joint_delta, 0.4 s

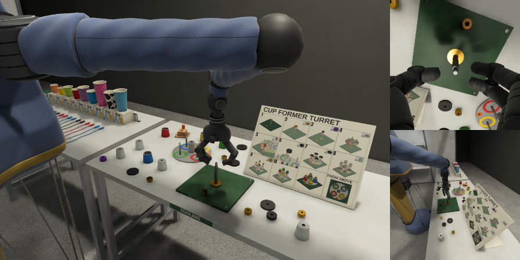R joints 95 64 -117 114 -69 -7 34, 619 -440 118, 0 0 -100, -24 97 0, 49, tips 0 -36 159, 15 35 160, -15 35 161. Torso joints 844. Base. Camera -248 -944 710, 75 53 -40, 57 -82 -2

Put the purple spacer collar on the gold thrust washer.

R515505511508477515506501t500500500i500500500m500500500 B500500500
